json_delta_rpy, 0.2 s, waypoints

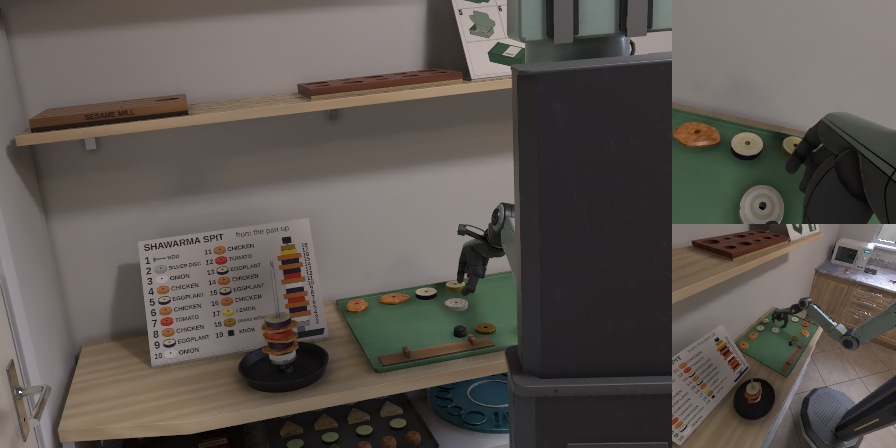R 674 157 941, 0 36 -93, 100 8 3, 39, tips 19 17 139, 20 96 141, 8 52 89, -13 49 80. Base. Camera -1034 226 1617, 95 13 -28, 11 -99 -9

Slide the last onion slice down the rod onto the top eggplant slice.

{"arm": {"position": {"x": -0.2, "y": 14.7, "z": -37.9}, "rotation": {"roll": -0.2, "pitch": 0.1, "yaw": 0.0}, "thumb": {"thumb_x": -0.7, "thumb_y": 0.0, "thumb_z": 0.4}, "middle": {"middle_x": 0.0, "middle_y": 0.0, "middle_z": 0.1}, "ring": {"ring_x": 0.0, "ring_y": 0.0, "ring_z": 0.1}}, "base": {"forward": -0.1, "left": -0.1, "turn_left": 0.0}}
